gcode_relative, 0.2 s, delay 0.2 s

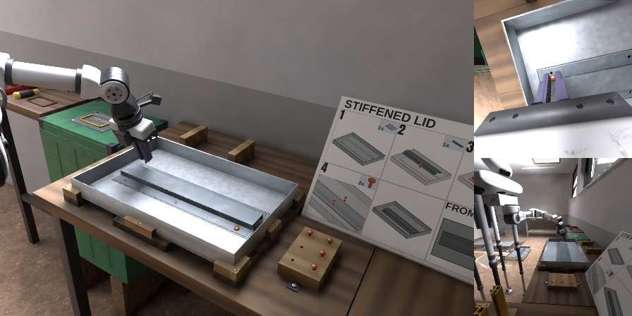R 662 232 67, 34 8 -94, 22 -98 0, 10. Base. Camera 188 -538 540, 65 60 -47, 70 -72 5

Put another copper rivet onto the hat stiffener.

G91 G1 X0.0 Y0.0 Z0.0 A0.0 B0.0 C0.0 S0.3
